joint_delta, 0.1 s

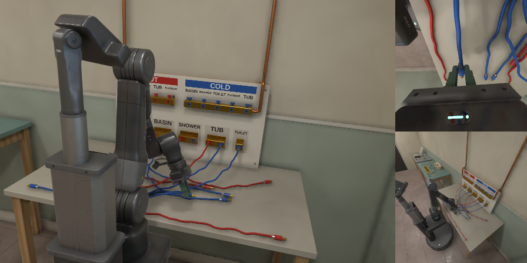R joints 1 16 131 -37 36 114, 325 -136 887, 4 -35 -93, 100 10 1, 16. Torso joints 397. Base. Camera -701 -380 1531, 92 19 -34, 23 -97 6

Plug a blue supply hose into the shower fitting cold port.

R463509412552557410484
